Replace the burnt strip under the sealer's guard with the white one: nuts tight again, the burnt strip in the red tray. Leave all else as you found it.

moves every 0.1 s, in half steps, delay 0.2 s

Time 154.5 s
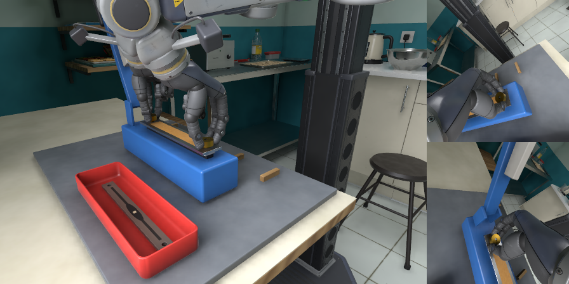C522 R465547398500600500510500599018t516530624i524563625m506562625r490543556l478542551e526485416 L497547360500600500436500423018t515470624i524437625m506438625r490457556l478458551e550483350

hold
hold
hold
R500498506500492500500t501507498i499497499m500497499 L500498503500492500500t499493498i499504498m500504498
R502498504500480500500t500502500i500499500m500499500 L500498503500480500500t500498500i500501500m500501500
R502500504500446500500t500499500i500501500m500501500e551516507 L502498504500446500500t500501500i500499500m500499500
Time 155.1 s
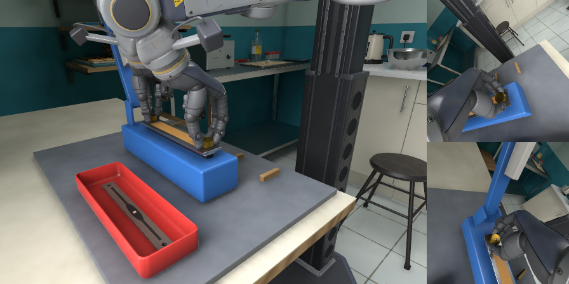C522 R465547398500600500508500600018t516529624i524562625m506562625r489543556l478542551e527485416 L497547360500600500438500422018t515470624i524437625m506437626r490457556l478458551e551484350

R500500503500414500500t500498500i500503500m500503500 L502500504499412501500t500502500i500498500m500498500
R503498503500398500500t500497500i500504500m500504500 L503500503500398500500t500503500i500497500m500496500e592534463
R503498503499394501500t499497500i500506500m500505500r500500501l500500501 L503498503500396500500t501505500i500495500m500494500r500500501l500500501
R502500504499394501500m501505500r500498504e584544548 L503498503500394500500r500502504l500502504
R499500504500394500500r500499503l501498505 L500498503500394500500t500502500i499498500r500501503l500501503
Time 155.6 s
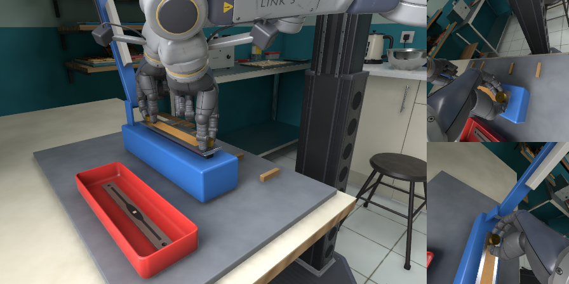C522 R465547398500600499437501578026t516525625i524567625m506566625r490543556l478542551e548495422 L497547360500600500509500400027t515474624i524433626m506433626r490457556l478458551e571491342

R499498504500396500500r500498506l501499503 L499498504500398500500r500502506l501502505e593532500
R499498504500400503500l501497504e534540549 L499500504500400500500t500499500r500500504l500500503
R497500500500404503500t499500500r500500504l501498503e510552548 L500500503501404501500r500500504l500500503e567538519
R497502500500406500500r500500502 L500500503501406501500r500500502l500500502e550550531
R499500501500406500500r500500502l500500502 L499500504500408500500r500500502
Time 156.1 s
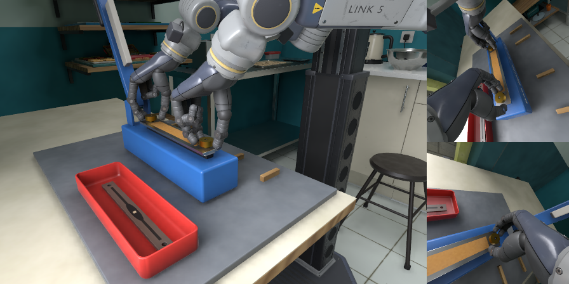C522 R465547399500600500400500494030t516524625i524569625m506569625r490540563l479538557e561506436 L497547360500600500586500450030t515476624i523431626m506430626r490459563l478460557e595501342

R500500503500408500500r500500502 L500498503497408500500
R503500503499414499500 L500498503499414501500r500501501l501500501
R503500503499426499500l500501501 L499498501500426500500r500501501
R501500501499446499500 L500500500500446500500
R501502501499474499500 L500500500499472499500
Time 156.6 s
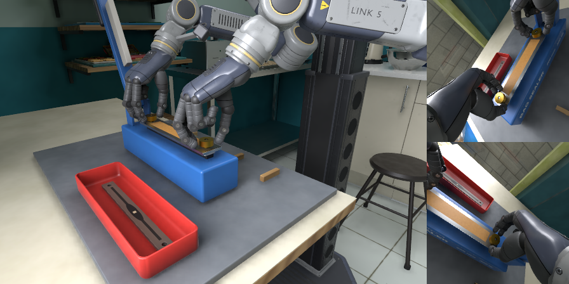C522 R465547399500600500435500424030t515524625i524569625m507569625r490540566l478538559e551516440 L497547361500600500596500527030t515476624i523431626m506430626r490460566l479460559e597513351

R503500503500492500500 L501500501499492499500
hold
hold
hold
Rt500504500i500497500m500498501 Lt500497500i500504500m500503500
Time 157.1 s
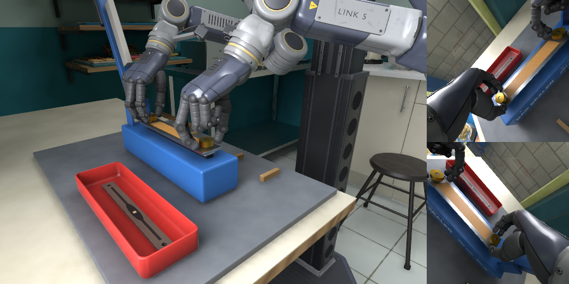C522 R465547399500600500445500416030t515524625i524569625m507569625r490540566l478539560e548517441 L497547360500600500592500539030t515476624i523431626m506430626r490460566l479460559e596515353

Rt500507500i500495500m500496501 Lt500495500i500506500m500506500
R500500503i500495500m500495500 Lt500495500i500506500
Rt500506500i500495500m500494500 L501498501t499500500i500506500m500506500
Rt500500499i500495500m500494500 Lt500501500i500506500m500506500
Rt500504499i499499500m500498499 Lt500499499i500502499m500501499
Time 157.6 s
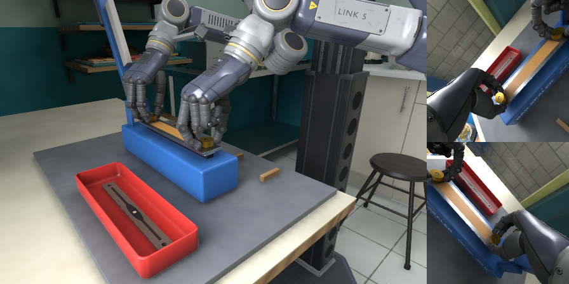C522 R465547399500600500445500416020t515529625i524564626m507565626r490540566l478539560e548517441 L497547360500600500592500539021t515473625i524437626m506436626r490460566l479460559e596515353

Rt501511497i499496499m500496498r500500499l501500499 Lt501491498i499504498m500502498
Rt502518495i498494498m499494497r500500497l501500497 Lt501484496i499506497m500505497r500500497l500500498
R502500504500502500500t502520493i499492497m499492496 L503498503500502500500t502480495i499509497m500508497
R500500503500526500500t501519494m499491496r500500497l501500497 L500498503500526500500t502482495r500500497l501500497
R499500501500558500500t501514496i499493498m500493497r500500497 L500498503500558500500i498510497r500500497
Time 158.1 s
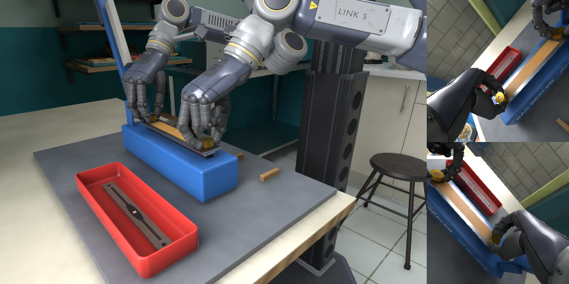C522 R465547399500600500445500417018t515531624i524563626m506564625r490540564l479539557e548517441 L497547360500600500592500538018t515471624i524438625m506438625r490460564l479460558e596515353

R500498503500578500500t500513497i499494499m500494498l501501498e556462487 L502500504500578500500t501488497i498508498m500505498r500500497l501500498
R500500503500588500500t501515496m500493498r500500497l500500498 L502500504500588500500r500500497l500500498
R500500503500592500500t501514496l500500498 L500500503500592500500t501486496i498509497m500506497r500500497l500500498
R499500504500592500500t502515496i499494498m500492497r500501497l500500498 L500500503500592500500t501485496i498511497m499507497l500500498
R499502504500592500500t502517495i498493497m500491496l500501498 L500500503500592500500t501484495m499507497r500499498l500499498
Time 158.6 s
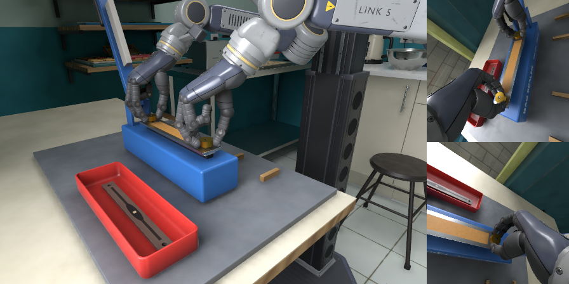C522 R465547398500600500404500473018t514531625i524563626m506564626r490540560l479539554e561508437 L497547360500600499595500469018t515471624i524437626m507438625r491460559l479460554e597504344

R499502504500598500500t503519494i498492497m499490496r500501498 L500498503500598500500l500499498
R499500504500604500500r500501498l500501499 L500498503500604500500i499511496r499499499
R500500506500608500500l500501499 L500500503500608500500e397456496
R500500506500612500500r500501499 L500500503499610499500t500486496i499510497m500506498r499499499l500499499
R500500506501612499500t503516495i499493498m500491497r500501499l500501499e402446444 L500498503499610499500t500484495i498511497
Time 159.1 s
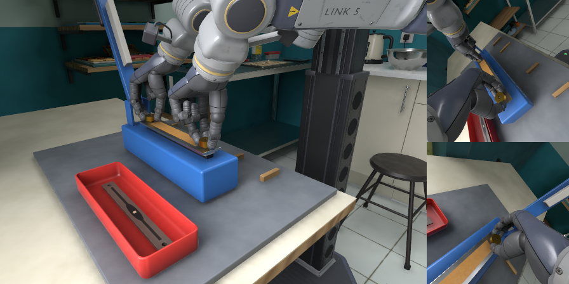C522 R465547398500600499421500561017t514531624i524562625m506564625r490542557l478541551e553498426 L497547360500600500531500405017t516470624i524438626m506439625r490459557l479459552e577495341

R500500506500610497500t504518494i499492498m500490496 L503498503500610500500r500499499
R502500507499598499500 L503498503499598501500r500498499
R502500507500582500500t507518495i498494498 L502498504497582500500t497485495i498511496
R503498506500550500500 L503498503499550499500e454476525
Rt510518494
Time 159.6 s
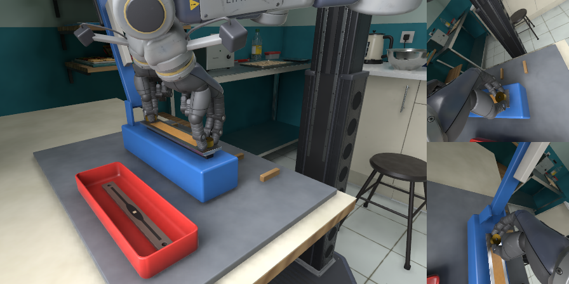C522 R464547398499600500502500600016t510531624i525561625m506564625r490543556l478542551e528486416 L497547360499600500442500418016t519469624i524437626m505440625r490457556l478458551e552485349

Lt494485495
Rt511519494
R504498504500502500500t509515496i499496499m499492497 Lt495488496i498509497m501504498
Rt503506499i499498499m500497499 Lt498496499i499503499m500501499
Rt499499500i499500500m500501500 L503496503499502501500t500501500i500499500m500499500
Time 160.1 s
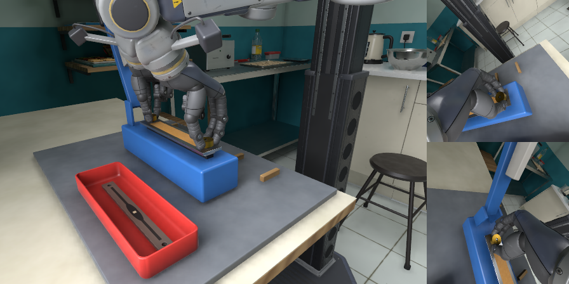C522 R464547398499600500510500599016t511531624i524561625m506564625r490543556l478542551e526485416 L497547360500600500436500423016t519469624i525438626m505440625r490457556l478458551e550483350

R503498506497500500500t499498500i500502500m500502500 Lt500502500i500498500m500498500
Rt500497500i500503500m500503500 Lt500503500i500497500m500497500
Rt501497500i500504500m500505500 Lt500504500i500496500m500496500
Rt503490500i500511500m500510500r500498503l500499501 Lt498510500i500490500m500488500r500501502l500501501
Rt504492500i500509500m500507500r500498506l501498505 Lt497507500m501489500r500502506l501502505
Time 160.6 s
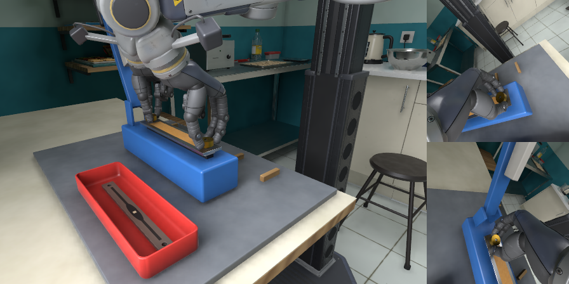C522 R465547399499600499511501599024t510527624i524565625m506568625r490543556l478542551e526485416 L497547360499600500436499423024t519473624i525433626m505436625r490457556l478458551e551483350

Rr500499505l500498504 Li499495499m501493500r500501504l500501504
Rt502499500r500500503l501499506 Lt498501500r500503504l500501503
Ri499501500r500500502 Lr500502504l500500502
R503486503t501500500r500500502l501499504 L503484503
R503470503r500500502l500500502e500484494 L503470503t499500500l501500502
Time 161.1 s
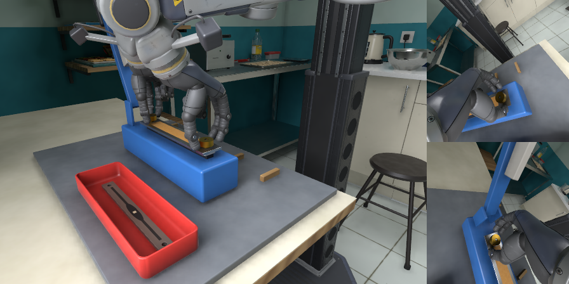C522 R465547398499600499511501599040t514519624i524574625m506574626r490541562l479540557e526485416 L497547360499600500436499424040t516480624i524426625m506426625r490461562l478460556e550483350

R502456504t501500500r500500502l500500501e500478492 L503458503r500499502
R504448504r500500502e503476491 L504450504l500500502
R510440510e517464491 L510438510
R517434516r500500501e529450489 L518432519e514462480
R523446522e532452492 L522446521e518458478
